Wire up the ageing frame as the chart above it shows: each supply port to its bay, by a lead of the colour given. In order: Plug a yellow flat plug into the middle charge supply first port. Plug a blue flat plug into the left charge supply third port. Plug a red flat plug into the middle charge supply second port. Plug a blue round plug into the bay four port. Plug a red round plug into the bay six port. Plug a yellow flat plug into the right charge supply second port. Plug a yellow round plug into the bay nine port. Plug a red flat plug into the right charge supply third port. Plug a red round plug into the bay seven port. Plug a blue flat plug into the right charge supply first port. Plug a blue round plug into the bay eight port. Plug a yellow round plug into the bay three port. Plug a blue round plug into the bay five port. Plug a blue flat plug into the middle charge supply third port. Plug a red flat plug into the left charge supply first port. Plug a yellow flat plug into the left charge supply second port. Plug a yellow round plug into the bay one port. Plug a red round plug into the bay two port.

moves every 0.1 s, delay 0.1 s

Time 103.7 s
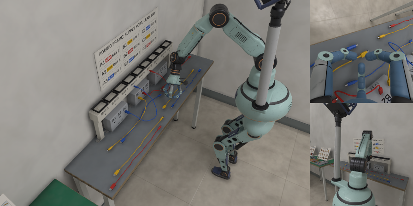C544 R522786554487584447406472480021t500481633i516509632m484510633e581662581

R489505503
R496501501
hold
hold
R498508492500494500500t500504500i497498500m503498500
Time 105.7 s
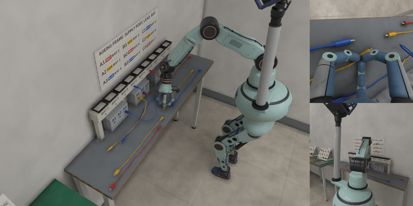C544 R513799549494585448409474468006t500488633i509505632m490506633e571677578

R500499498
R500495499t500504498m504497497
R500491500i497498498m505496496
R501490500t500505497i496498498m506496496
R500490500i496497497m507495495
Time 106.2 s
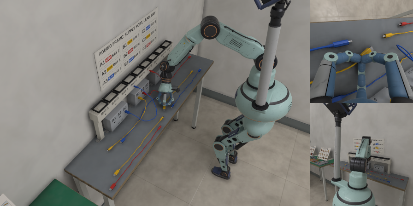C544 R513795548494585447409474468001t500491632i506503630m492506632e573674577

R500491500t500506496i495497497m508495494
R500494501
Rt500507496i494496496m509494493
Rt500507495i493496495m510494492
Rt500508495i492495495m511493492
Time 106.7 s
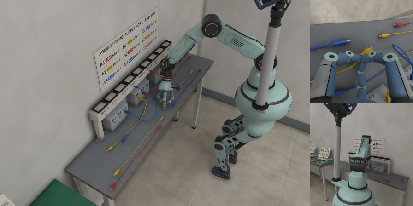C544 R513793548494585447409474468001t500491632i505503630m492506632e574673577

Rt500508494i491495493m511493491
Rt500509494i491494493m512492490
Rt500510493i490494492m513492489
hold
hold
hold
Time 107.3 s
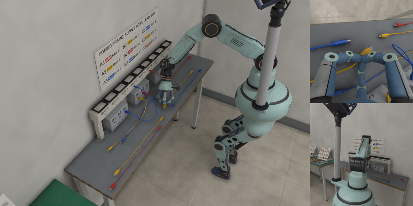C544 R513793548494585447409474468000t500491632i505503630m492506633e574673577

R501499499
R505496496
R511491494500501500500
R520485494500504500500
R526479496499508500500
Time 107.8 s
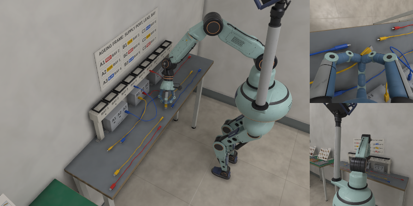C544 R518789546492585448408474471000t500491633i505503630m492506633e577666576

R526477504499515500500
R523478514499522500500t500511492i488493491m515490488
R521480521499526501500i489493491m514491488
R520482524499527501500i488493490m515490487
R518484524499527500500t500513490i486492488m517489485
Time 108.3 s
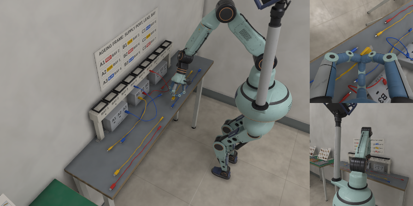C544 R530777554470584454405472511000t500491633i505503631m492506633e593649579

R515485525499527500500t500514489i485491486m518488483
R513488527499528501500t500515488i484490485m519488482
R511491527499528501500
R508493528499528501500
R506496530500528501500
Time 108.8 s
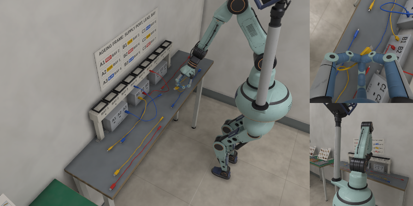C544 R536771569450582474423471558000t500492633i505503631m492506633e604640580

R503499531500528501500
R500501532500528502500
R497504534501528502500
R495506536501528501500
R492508537501528501500
